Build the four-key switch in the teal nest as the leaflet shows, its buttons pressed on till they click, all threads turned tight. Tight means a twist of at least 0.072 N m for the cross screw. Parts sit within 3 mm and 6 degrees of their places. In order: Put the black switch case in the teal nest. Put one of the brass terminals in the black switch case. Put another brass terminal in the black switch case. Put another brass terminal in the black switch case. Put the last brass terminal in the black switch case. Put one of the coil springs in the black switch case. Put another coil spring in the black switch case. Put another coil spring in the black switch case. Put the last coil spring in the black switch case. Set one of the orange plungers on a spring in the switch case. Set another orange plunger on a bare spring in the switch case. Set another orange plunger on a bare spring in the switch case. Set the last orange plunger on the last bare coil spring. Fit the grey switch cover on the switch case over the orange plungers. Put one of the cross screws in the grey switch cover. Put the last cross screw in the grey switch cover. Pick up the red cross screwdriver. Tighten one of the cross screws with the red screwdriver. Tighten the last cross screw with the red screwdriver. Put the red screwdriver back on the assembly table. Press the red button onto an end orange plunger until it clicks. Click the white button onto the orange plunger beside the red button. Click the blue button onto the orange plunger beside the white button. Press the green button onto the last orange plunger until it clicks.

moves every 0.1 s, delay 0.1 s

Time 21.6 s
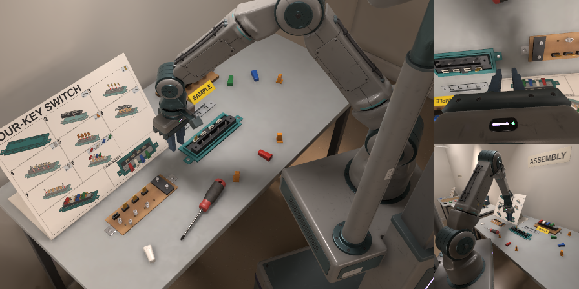C549 R471755470501600499434500425022e542642468

R461500448
R461500447
R461500447
R463501451
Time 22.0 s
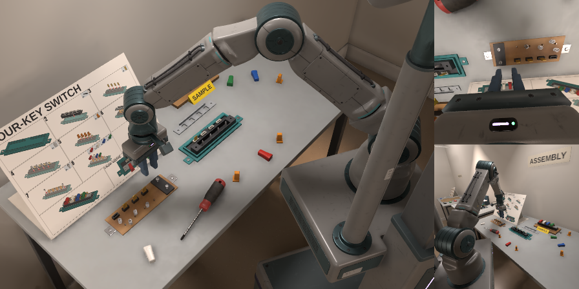C549 R455755448501600500434500425022e531650457

R468502457
R477504469
R486505481
R493504492
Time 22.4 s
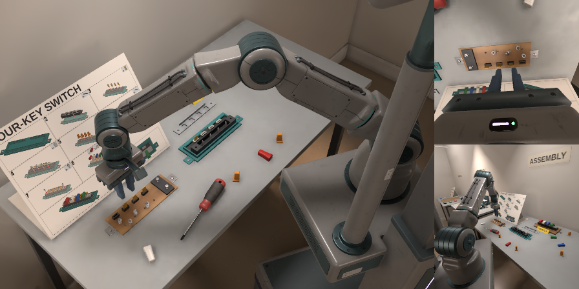C549 R443757433501600500434500425022e522661447

R497502497
hold
hold
hold
R500508500
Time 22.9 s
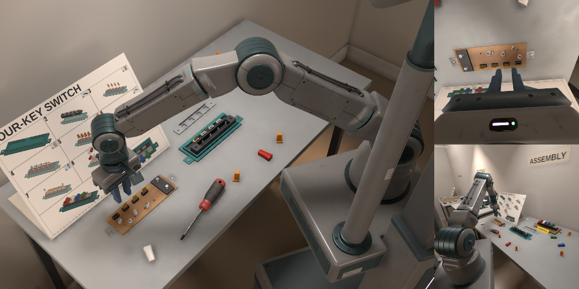C549 R441757431501600499434500425022e520664446

R500516500
R500521500
R500520500
R501515500
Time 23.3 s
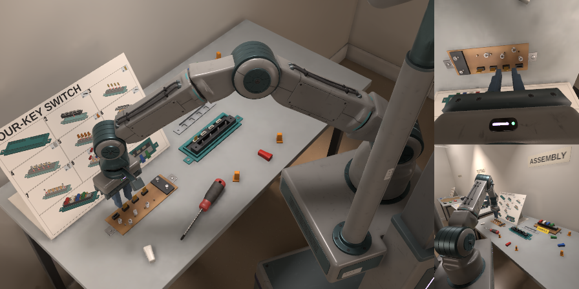C549 R441764431501600499434500425022e519666446

R500510500
R500504500
R500501500500500500478
hold
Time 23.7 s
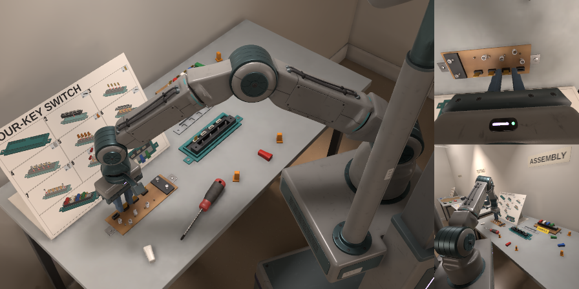C549 R441767431501600499434500425019e517668446

R500500500
hold
R500499500
R500493500
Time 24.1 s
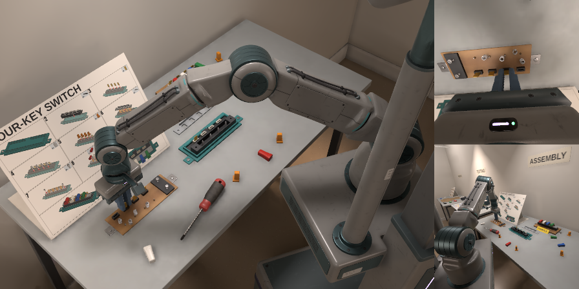C549 R441768431501600500434500425011e517668446

R501486501
R506475508e510483510
R513468517
R524472532
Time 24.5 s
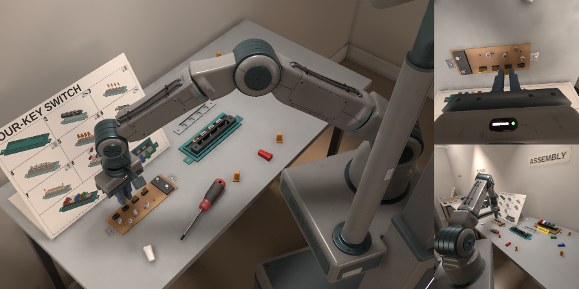C549 R443761433501600500434500425011e519665447

R534483544
R539493552
R540497553
R540499552
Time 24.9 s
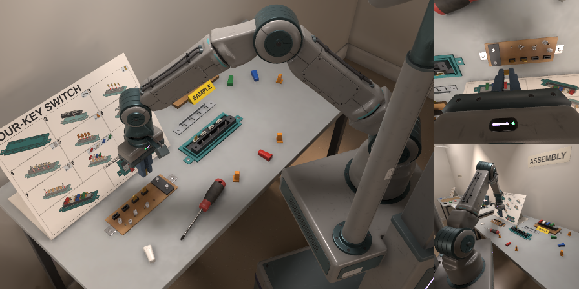C549 R457754451500600499434500425011e530651457

R540500552
R540500553
R540500553
R540501553
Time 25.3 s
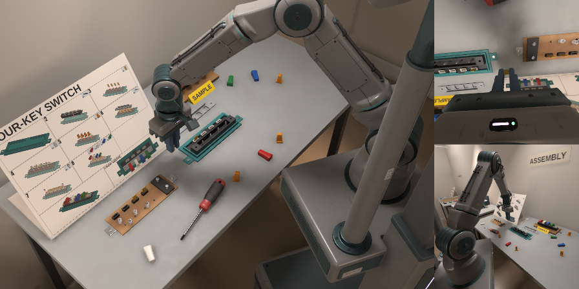C549 R473754472500600499434500425011e541643467

R539503551
R534509545
R527514536
R517517522
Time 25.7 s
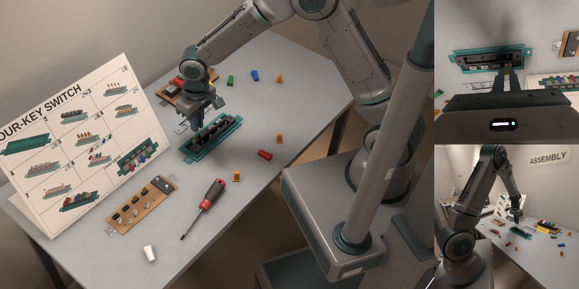C549 R489757491500600499434500425011e551638476

R507515510
R502509502
hold
hold
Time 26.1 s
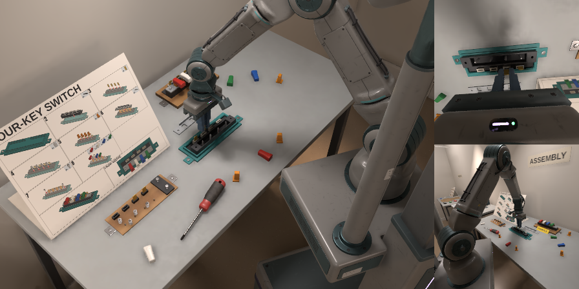C549 R492762495501600499434500425011e551640479

R500500500
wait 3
R500501500
R501502499
R501503499
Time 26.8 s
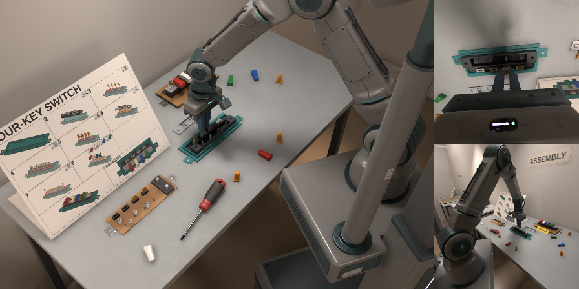C549 R492762495501600499434500425011e551640479

R501505499
R500506500
R500506500
R500506500
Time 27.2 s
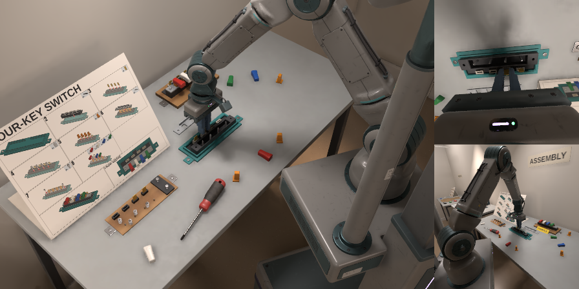C549 R492764495500600499433500425011e550641480

R501507500
R501505500
hold
hold
